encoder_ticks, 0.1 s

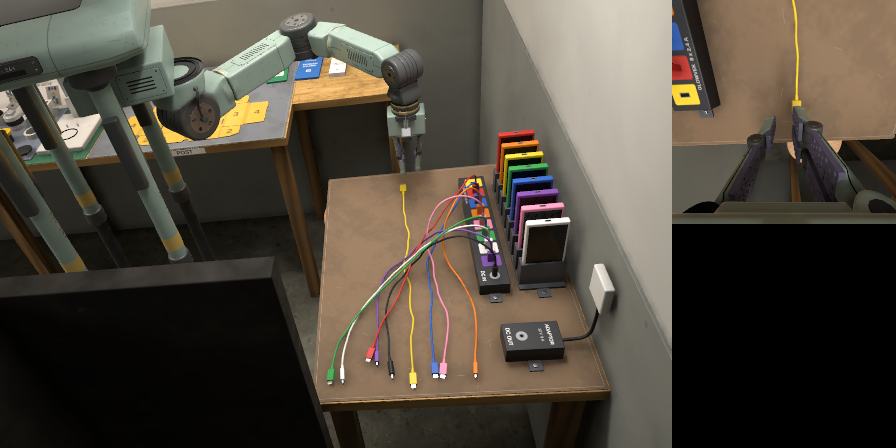R joints -36 96 87 104 83 90 40, 705 -143 841, 0 -3 -100, -95 30 -1, 21. Torso joints 617. Base. Camera 403 -1226 1665, 7 75 -66, 97 -22 -15
1636,3135,3036,3227,2995,3075,2501,21,617,0,0,2048

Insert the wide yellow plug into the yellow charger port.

1657,3168,3069,3271,3023,3102,2441,21,617,0,0,2048
